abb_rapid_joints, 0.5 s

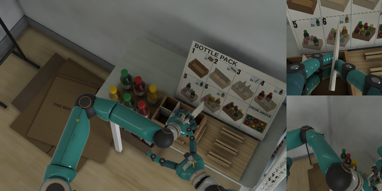R joints 86 58 4 141 85 -76 125, 385 -49 455, 47 85 -24, 88 -48 3, 126, tips 0 -75 146, 12 74 147, -12 74 147. L joints 115 40 -76 109 -134 85 -8, 588 -33 189, 73 -11 -68, -22 -97 -8, 0, tips 0 7 145, 12 -7 146, -12 -7 146. Torso joints 380. Camera 2 -255 1768, 34 25 -91, 45 -89 -7
T_ROB_R: MoveAbsJ [86.3,57.6,4.0,141.4,85.1,-76.2,124.6], vmax, fine, tool0;
T_ROB_R: g_MoveTo 126.1;
T_ROB_R: Set_thumb [0.0,-74.9,145.6];
T_ROB_R: Set_index [11.5,73.6,146.7];
T_ROB_R: Set_middle [-11.5,73.6,146.7];
T_ROB_L: MoveAbsJ [115.0,40.5,-76.2,108.7,-134.3,84.7,-7.8], vmax, fine, tool0;
T_ROB_L: g_MoveTo 0.0;
T_ROB_L: Set_thumb [0.0,7.0,144.6];
T_ROB_L: Set_index [11.5,-6.7,146.3];
T_ROB_L: Set_middle [-11.5,-6.6,145.9];
Set_torso [379.9];

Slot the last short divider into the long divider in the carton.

T_ROB_L: MoveAbsJ [115.2,38.0,-76.6,108.9,-134.1,96.0,3.0], vmax, fine, tool0;
T_ROB_L: Set_thumb [0.0,-18.8,128.1];
T_ROB_L: Set_index [11.5,12.9,135.5];
T_ROB_L: Set_middle [-11.5,12.9,135.2];
